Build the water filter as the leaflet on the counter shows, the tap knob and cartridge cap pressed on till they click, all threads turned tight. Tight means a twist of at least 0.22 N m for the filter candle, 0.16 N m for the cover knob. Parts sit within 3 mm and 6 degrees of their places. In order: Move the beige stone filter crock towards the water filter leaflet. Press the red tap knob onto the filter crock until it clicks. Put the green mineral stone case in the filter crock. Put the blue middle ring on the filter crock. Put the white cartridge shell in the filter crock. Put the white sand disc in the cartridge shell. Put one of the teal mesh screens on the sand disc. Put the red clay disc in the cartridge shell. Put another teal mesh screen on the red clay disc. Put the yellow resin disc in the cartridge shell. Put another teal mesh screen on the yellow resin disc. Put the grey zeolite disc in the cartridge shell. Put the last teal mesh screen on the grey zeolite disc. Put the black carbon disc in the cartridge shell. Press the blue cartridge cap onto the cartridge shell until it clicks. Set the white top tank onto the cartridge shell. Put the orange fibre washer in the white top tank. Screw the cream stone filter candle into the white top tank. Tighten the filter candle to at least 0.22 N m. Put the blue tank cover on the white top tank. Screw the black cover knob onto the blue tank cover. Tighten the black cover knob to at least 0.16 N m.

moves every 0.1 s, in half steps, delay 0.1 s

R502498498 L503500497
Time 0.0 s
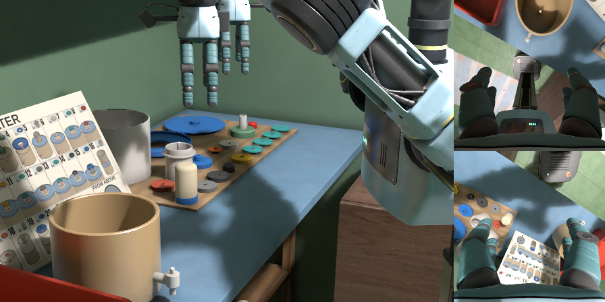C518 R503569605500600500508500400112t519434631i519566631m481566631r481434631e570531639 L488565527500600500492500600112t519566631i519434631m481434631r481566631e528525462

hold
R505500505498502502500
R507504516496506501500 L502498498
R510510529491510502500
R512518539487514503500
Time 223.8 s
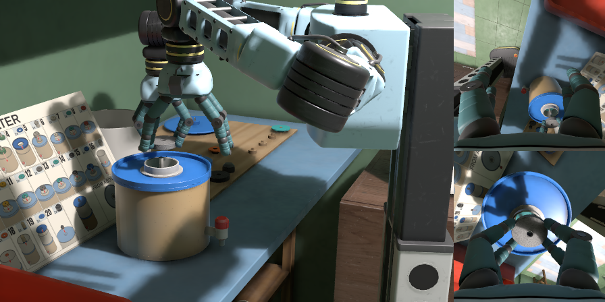C518 R468605586501600501598499518040t519472631i519529631m481528631r481472631e492551658 L483586522500600500401500513112t518566631i519434631m481434631r481566631e530549464

hold
hold
hold
hold
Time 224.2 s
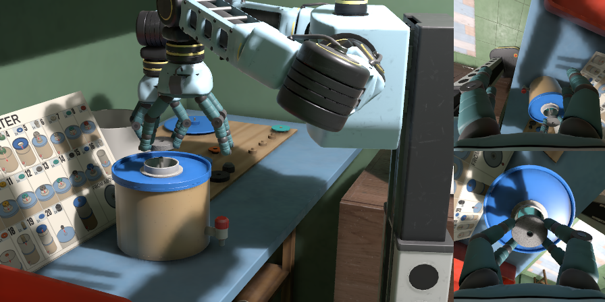C518 R467605584500600501598499518040t519472631i519529631m481528631r481472631e492551656 L483586522500600500401500513112t518566631i519434631m481434631r481566631e530549464

hold
hold
R503498505
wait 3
R502516502498500502500
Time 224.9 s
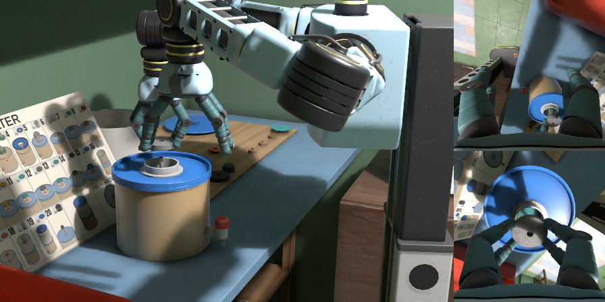C518 R467605584500600501598500518040t519472631i519529631m481528631r481472631e492551657 L483586522500600500401500513112t518566631i519434631m481434631r481566631e530549464

R502532502
R503540503
R503536503
R502530502
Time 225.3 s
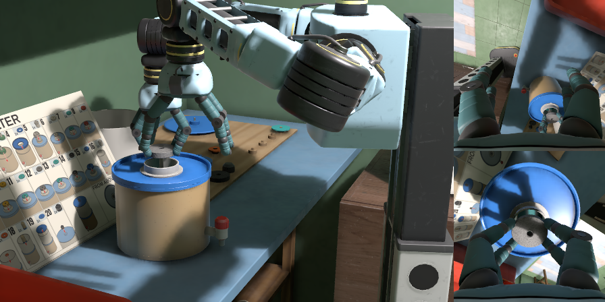C518 R467609584500600500598500518040t519472631i519529631m481528631r481472631e491553657 L483586522500600500401500513112t518566631i519434631m481434631r481566631e530549464

R502526502t500506499i500491499m500490498r500510498
R503518503t500502500i500497500m500497500r500503500
Rt500499500i500501500m500501500r500499500
Rt500497500i500503500m500503500r500497500
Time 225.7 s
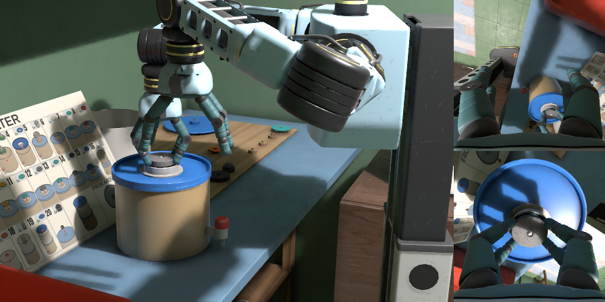C518 R467613585500600500598500518042t519472631i519530631m481529631r481472631e491555657 L483586522500600500401500513112t518566631i519434631m481434631r481566631e530549464

Rt500495500i500504500m500504500r500495500
hold
Ri500501500
Rr500498500
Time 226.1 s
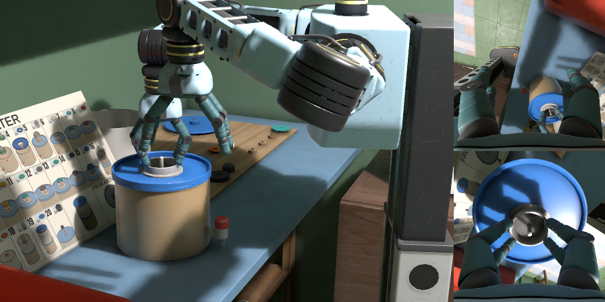C518 R467614585500600500598500518050t519467631i519533631m481532631r481468631e491556658 L483586522500600500401500513112t518566631i519434631m481434631r481566631e530549464

Rm500502500
hold
Rm500501500
Rr500499500
Ri500501500
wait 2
R504474511
R509454525t500496500i500503500m500503500r500497500
R521456564
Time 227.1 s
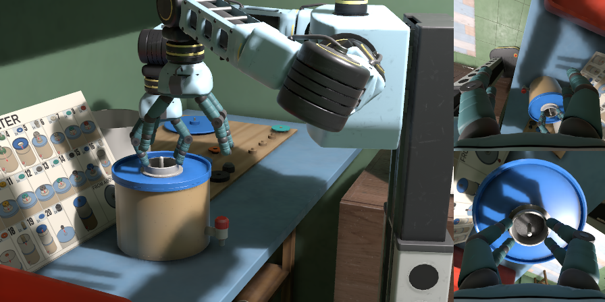C518 R467613585500600500598500518051t519467631i519534631m481534631r481466631e491555658 L483586522500600500401500513112t518566631i519434631m481434631r481566631e530549464

R533476602i500503500r500497500
R541498630
R546510643
R548516646
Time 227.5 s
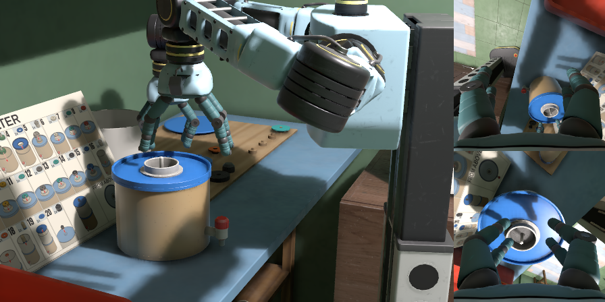C518 R471608597499600500598501518057t519463631i519536631m481536631r481464631e495553671 L483586522500600501401500513112t518566631i519434631m481434631r481566631e530549464

R548520646e584510627
R548522646501500496500e597508618
R548524646
R548524646
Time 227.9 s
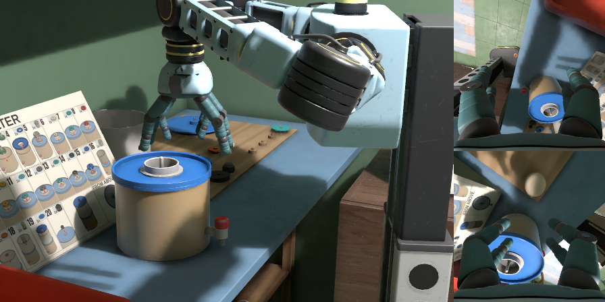C518 R478611621499600499598501518058t519463631i519537631m481537631r481463631e508555692 L483586522500600501401500513112t518566631i519434631m481434631r481566631e530549464

R548524646
R548524646
R548524646
R548524644
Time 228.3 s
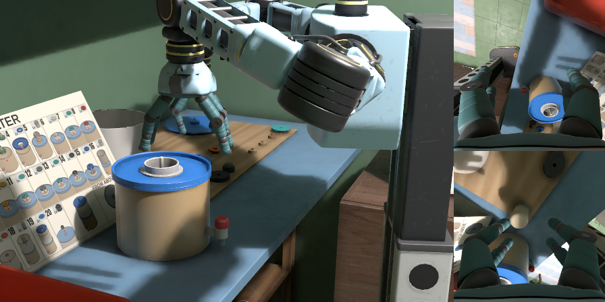C518 R484615644499600499598501518058t519463631i519537631m481537631r481463631e528558707 L483586522500600501401500513112t518566631i519434631m481434631r481566631e530550464

R550526644
R550526644
R552524645
R554524643
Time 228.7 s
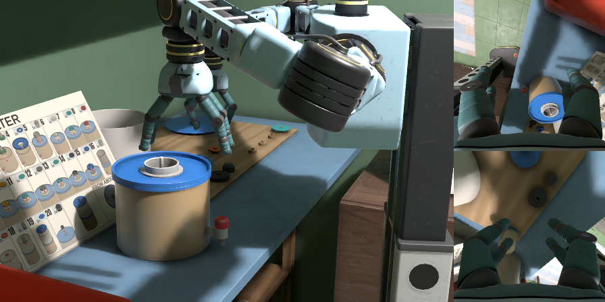C518 R491619667500600499598501518058t519463631i519537631m481537631r481463631e552561715 L483586522500600501401500513112t518566631i519434631m481434631r481566631e530550464

R559524642
R561526641
R563524639
R565524639e590504475 Le498500500
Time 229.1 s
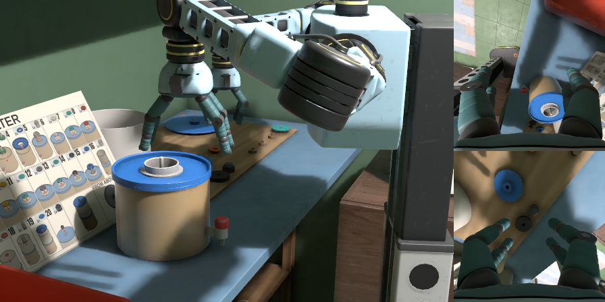C518 R499622689500600499598500518058t519463631i519537631m481537631r481463631e572562714 L483586522500600500401500513112t518566631i519434631m481434631r481566631e530550464

R568524638e580506473
R570524636e565508474
R573526635
R571526634
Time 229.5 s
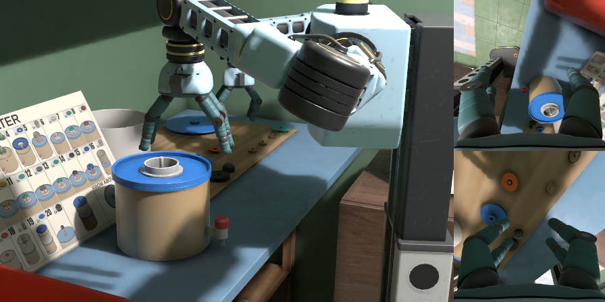C518 R509626711500600499598500518058t519463631i519537631m481537631r481463631e585562710 L483586522500600500401500513112t518566631i519434631m481434631r481566631e529550464

R571524634
R571524634e516500491
R573524635e507508495
R573524635
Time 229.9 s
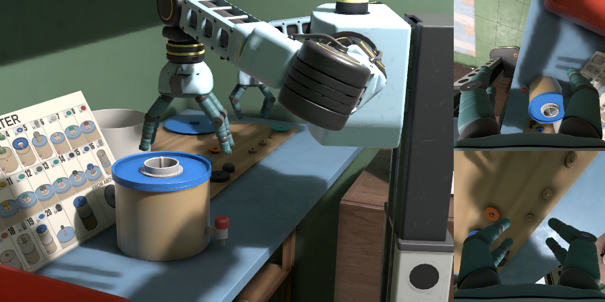C518 R520630733500600499598500518058t519463631i519537631m481537631r481463631e590562707 L483586522500600500401500513112t518566631i519434631m481434631r481566631e529550464

R572524637
R571524634
R571522634e461508518
R568522630e448512523
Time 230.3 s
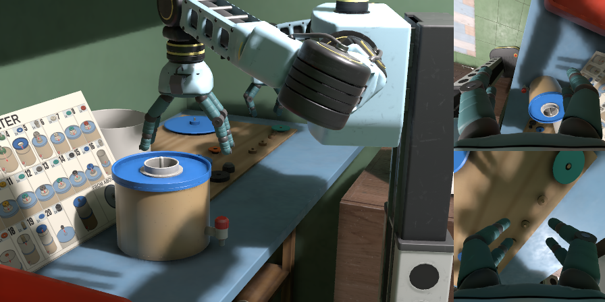C518 R531634754500600498598500517058t519463631i519537631m481537631r481463631e589563708 L483586522500600500401500513112t518566631i519434631m481434631r481566631e529549464

R565520623
R554514600
R539508572
R525504544
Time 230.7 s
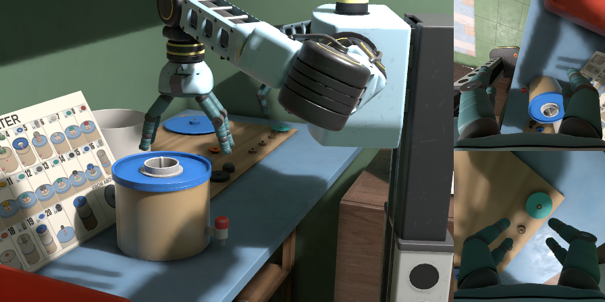C518 R540638774500600498598501517058t519463631i519537631m481537631r481463631e579565712 L483586522500600500401500513112t518566631i519434631m481434631r481566631e529550464

R515502524
hold
hold
R502498500
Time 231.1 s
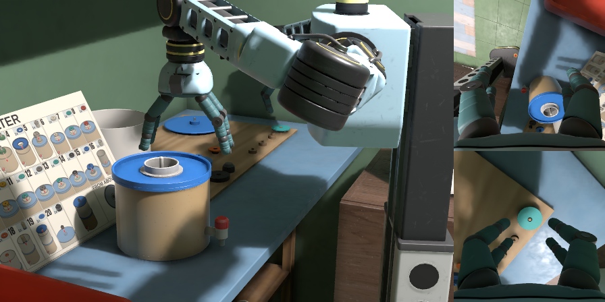C518 R543639780500600499598500517058t519463631i519537631m481537631r481463631e575565713 L483586522500600500401500513112t518566631i519434631m481434631r481566631e529550464

hold
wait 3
R501496496
R501496494
hold
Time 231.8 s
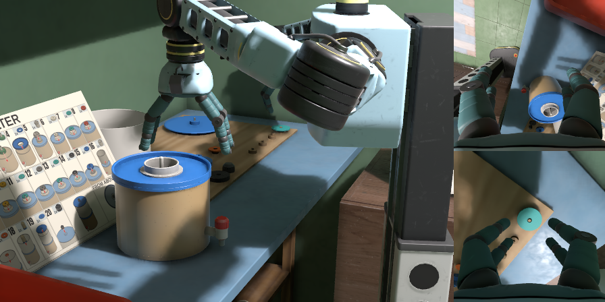C518 R543639780500600500598500518058t519463631i519537631m481537631r481463631e574565713 L483586522500600500401500513112t518566631i519434631m481434631r481566631e529550464

hold
hold
R503518495
R503542495
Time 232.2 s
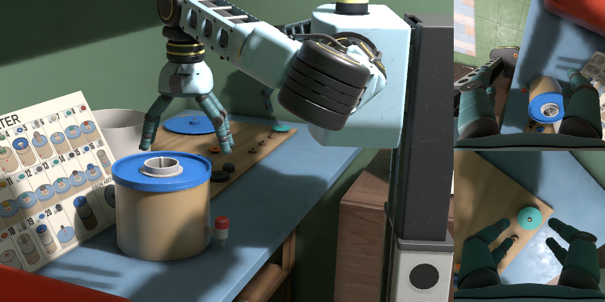C518 R543639780500600500598500518058t519463631i519537631m481537631r481463631e575565713 L483586522500600500401500513112t518566631i519434631m481434631r481566631e529550464

R503564495
R503574495
R503566497
R502550498
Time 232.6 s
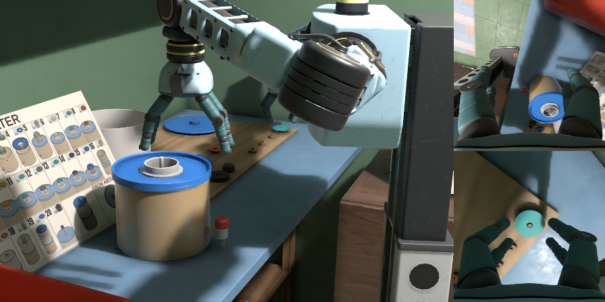C518 R543649779500600499598500518058t519463631i519537631m481537631r481463631e572566714 L483586522500600500401500513112t518566631i519434631m481434631r481566631e529550464

R502528500
hold
hold
Rt499505500i500495500m500495500r500505500
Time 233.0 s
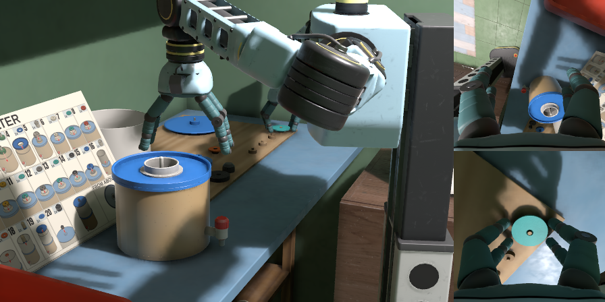C518 R543654779500600499598500517058t519463631i519537631m481537631r481463631e567566714 L483586522500600500401500513112t518566631i519434631m481434631r481566631e529550464

hold
Rt500505500i500495500m500495500r500505500
Rt500505500i500495500m500495500r500505500
Rt500505500i500495500m500495500r500505500
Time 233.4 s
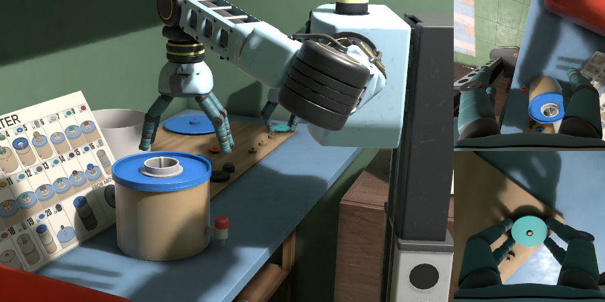C518 R543654779500600500598500518048t518468631i519532631m481532631r481468631e567566714 L483586522500600500401500513112t518566631i519434631m481434631r481566631e529550464

Rt500505500i500495500m500495500r500505500
Rt500499500i500500501m500495500r500505500
Rt500501500i500497500m500497500r500502500
Rt500505499i500492498m500493498r500507498
Rt500509498i500486496m500488497r500512497
Rt500510498i500486497m500486497r500513497
Ri500487497
Rm500488497
hold
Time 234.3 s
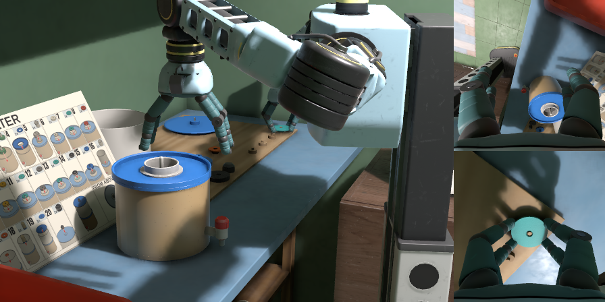C518 R543654779500600500598500517041t519472631i519529631m481528631r481472631e567566714 L483586522500600500401500513112t518566631i519434631m481434631r481566631e529550464

hold
R500474492
R496452483e546482496
R480440451e577476486
R465442418e586472480
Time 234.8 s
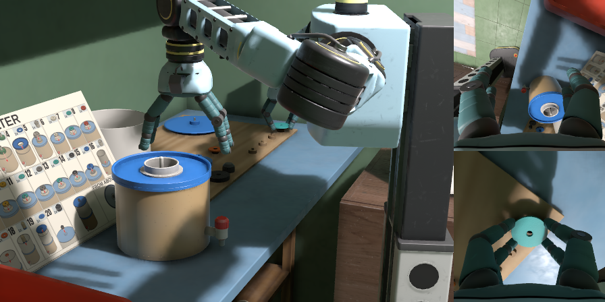C518 R543651778500600499598500517041t519472631i519529631m481528631r481473631e570566714 L483586523500600500401500513112t518566631i519434631m481434631r481566631e529550464

R448448392e583474477
R441456378e571480475
R436462371e556484480
R435466367e543488483
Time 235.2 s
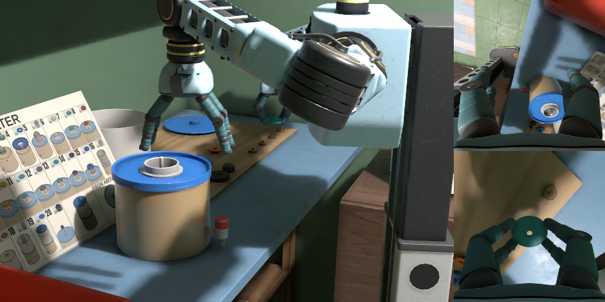C518 R535643761500600501598500518041t519472631i519529631m481528631r481473631e583561710 L484586522500600500401500513112t518566631i519434631m481434631r481566631e529549464

R435468367
R436468365
R436470365
R436470365e498498502
